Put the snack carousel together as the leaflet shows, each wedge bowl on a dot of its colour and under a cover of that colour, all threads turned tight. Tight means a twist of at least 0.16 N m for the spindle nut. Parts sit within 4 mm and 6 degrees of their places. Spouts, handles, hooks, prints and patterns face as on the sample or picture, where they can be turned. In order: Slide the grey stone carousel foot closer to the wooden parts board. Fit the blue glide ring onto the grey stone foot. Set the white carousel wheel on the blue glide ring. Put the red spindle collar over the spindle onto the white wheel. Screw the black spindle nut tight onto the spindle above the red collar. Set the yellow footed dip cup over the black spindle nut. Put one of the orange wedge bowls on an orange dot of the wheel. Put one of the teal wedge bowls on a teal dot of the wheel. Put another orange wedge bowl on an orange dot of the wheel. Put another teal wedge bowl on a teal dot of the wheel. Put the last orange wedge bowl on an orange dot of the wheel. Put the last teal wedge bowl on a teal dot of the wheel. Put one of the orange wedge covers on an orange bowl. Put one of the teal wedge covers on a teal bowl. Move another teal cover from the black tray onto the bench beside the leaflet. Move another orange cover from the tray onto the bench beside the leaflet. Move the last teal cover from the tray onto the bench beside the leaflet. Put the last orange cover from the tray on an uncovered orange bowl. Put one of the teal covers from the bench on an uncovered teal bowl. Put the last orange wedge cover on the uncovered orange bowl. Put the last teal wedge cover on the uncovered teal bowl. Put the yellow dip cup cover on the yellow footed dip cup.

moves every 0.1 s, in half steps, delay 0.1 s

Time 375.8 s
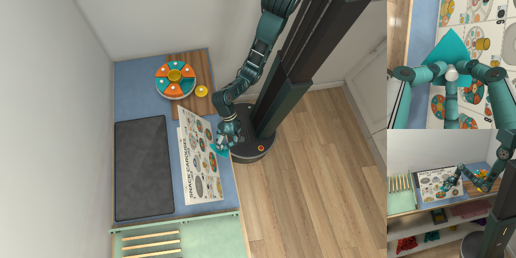C568 R514735325472580446404479518015t500484652i513508652m486508652e551712405

R480478545487480530500
R478478546491480531500
R477482548493480531500
R477484550493480533500
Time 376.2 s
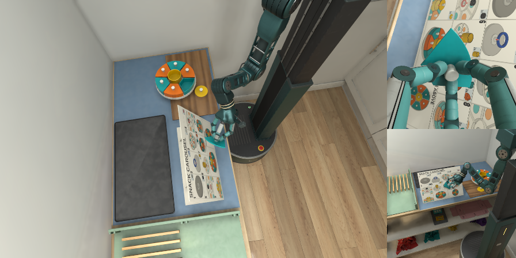C568 R510730334466568435408460506015t500484652i513508652m486508652e556713413

R479486551495482534500
R478486555497482534500
R478488557499482535500
R475490558501484535500
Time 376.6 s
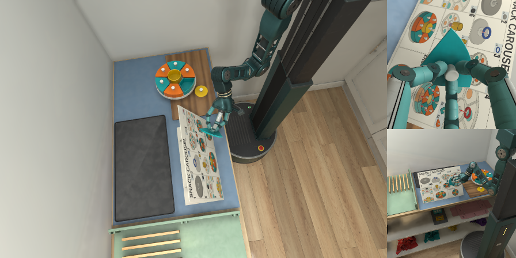C568 R505726344461556427420440496015t500484652i513508652m486508652e562713419

R475492558503484535500
R475496560507484536500
R474498562511486535500
R472502564513486534500
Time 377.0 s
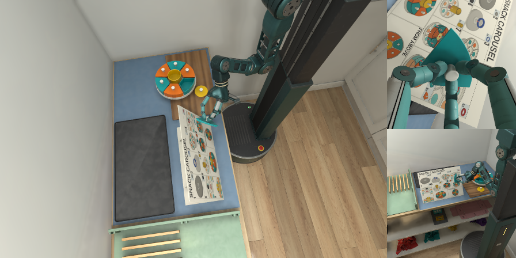C568 R500724357458547423439422486015t500484652i513508652m486508652e568713421

R470502563516486532500
R470506565520484531500
R468508563523484527500
R468512563526484524500
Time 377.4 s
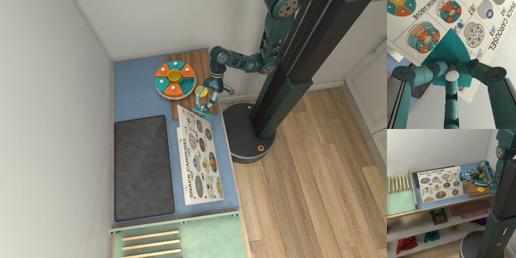C568 R494725370455545423461413471015t500484652i513508652m486508652e570713421

R469514561528486522500
R469516559531484519500
R469518557532484515500i490493494m509494495
R470520555532482511500
